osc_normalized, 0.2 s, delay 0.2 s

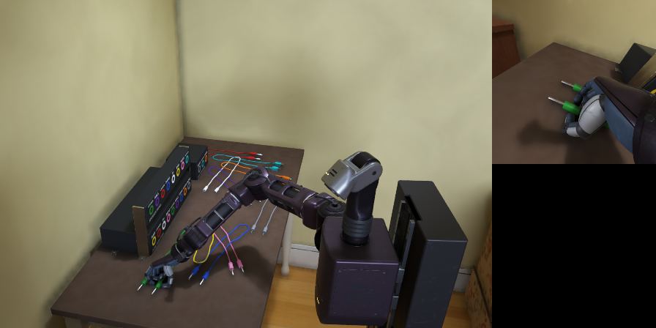R 585 -214 -2, 12 42 -90, 96 -27 0, 13, tips 14 21 90, 14 58 91, 5 37 63, -8 34 55, -17 33 50. Base. Camera 280 886 1054, 3 -88 -48, -100 -4 1

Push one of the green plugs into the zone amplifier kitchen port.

[0.003, 0.004, 0.004, 0.002, 0.002, -0.014, 0.90, 0.000, 0.013, 0.000, 0.001, -0.021, 0.001, 0.000, 0.000, 0.000, 0.000, 0.000, 0.000, 0.000, 0.000, 0.000, 0.000, 0.000, 0.000]
